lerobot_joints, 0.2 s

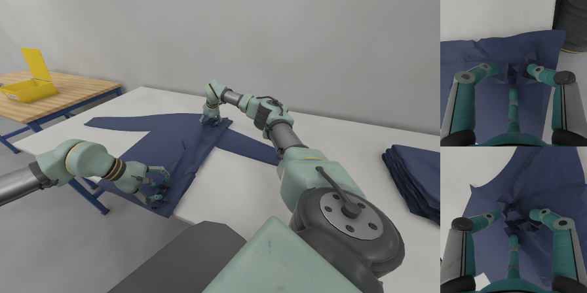R joints 83 48 -78 58 -136 81 21, 694 -495 41, 43 -18 -88, -74 49 -46, 58, tips 0 -36 147, 34 20 147, -31 18 147. L joints 90 18 -95 98 -96 67 -157, 454 -86 40, -11 -49 -86, -84 51 -19, 55, tips 0 35 147, 30 -18 146, -31 -18 146. Torso joints 266. Base. Head -41 41. Camera 91 -57 490, 57 -49 -66, -65 -76 0
{"right_j1.pos": 82.8, "right_j2.pos": 47.5, "right_j3.pos": -78.4, "right_j4.pos": 57.5, "right_j5.pos": -136.5, "right_j6.pos": 81.5, "right_j7.pos": 21.1, "right_grip.pos": 41, "right_thumb_x.pos": 0.0, "right_thumb_y.pos": -35.5, "right_thumb_z.pos": 146.6, "right_index_x.pos": 33.8, "right_index_y.pos": 20.0, "right_index_z.pos": 147.3, "right_middle_x.pos": -31.1, "right_middle_y.pos": 18.2, "right_middle_z.pos": 147.0, "left_j1.pos": 90.4, "left_j2.pos": 17.7, "left_j3.pos": -95.1, "left_j4.pos": 97.9, "left_j5.pos": -95.9, "left_j6.pos": 67.0, "left_j7.pos": -156.8, "left_grip.pos": 38, "left_thumb_x.pos": 0.0, "left_thumb_y.pos": 35.2, "left_thumb_z.pos": 146.7, "left_index_x.pos": 30.2, "left_index_y.pos": -17.9, "left_index_z.pos": 146.3, "left_middle_x.pos": -30.8, "left_middle_y.pos": -17.8, "left_middle_z.pos": 146.3, "t1.pos": 266.4, "forward.pos": 0.0, "left.pos": 0.0, "turn_left.pos": 0.0, "pan.pos": -40.6, "tilt.pos": 41.1}

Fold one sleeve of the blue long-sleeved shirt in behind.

{"right_j1.pos": 84.1, "right_j2.pos": 48.5, "right_j3.pos": -78.8, "right_j4.pos": 59.6, "right_j5.pos": -136.8, "right_j6.pos": 83.2, "right_j7.pos": 21.2, "right_grip.pos": 39, "right_thumb_x.pos": 0.0, "right_thumb_y.pos": -35.3, "right_thumb_z.pos": 146.6, "right_index_x.pos": 31.8, "right_index_y.pos": 18.8, "right_index_z.pos": 147.3, "right_middle_x.pos": -31.2, "right_middle_y.pos": 18.3, "right_middle_z.pos": 147.1, "left_j1.pos": 91.5, "left_j2.pos": 17.9, "left_j3.pos": -94.4, "left_j4.pos": 97.5, "left_j5.pos": -94.8, "left_j6.pos": 68.2, "left_j7.pos": -157.7, "left_grip.pos": 39, "left_thumb_x.pos": 0.0, "left_thumb_y.pos": 35.5, "left_thumb_z.pos": 146.7, "left_index_x.pos": 30.5, "left_index_y.pos": -18.2, "left_index_z.pos": 146.4, "left_middle_x.pos": -31.2, "left_middle_y.pos": -17.9, "left_middle_z.pos": 146.4, "t1.pos": 266.4, "forward.pos": 0.0, "left.pos": -0.2, "turn_left.pos": 0.0, "pan.pos": -40.6, "tilt.pos": 41.1}
